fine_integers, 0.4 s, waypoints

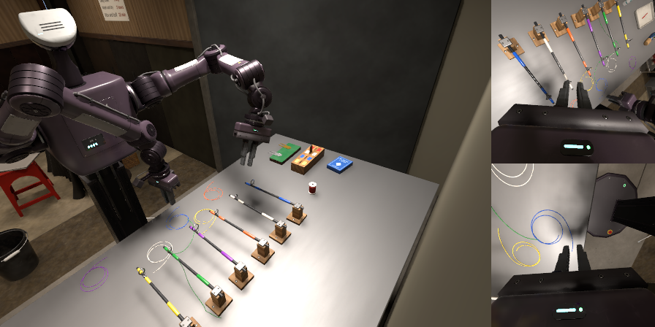R 295 82 905, 0 0 -100, -98 -20 0, 14. L 524 272 1060, 8 -50 -86, -53 -75 39, 14. Base. Camera 1033 -231 1545, -59 58 -57, 74 67 -9
29483,8192,90461,24317,-19882,-36,1400,52431,27187,105954,25472,-7075,2993,1400,0,0,0

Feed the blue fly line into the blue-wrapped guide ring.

29577,7447,86009,25294,-18602,45,1100,52462,27188,105942,25471,-7073,2989,1400,-1,-13,5
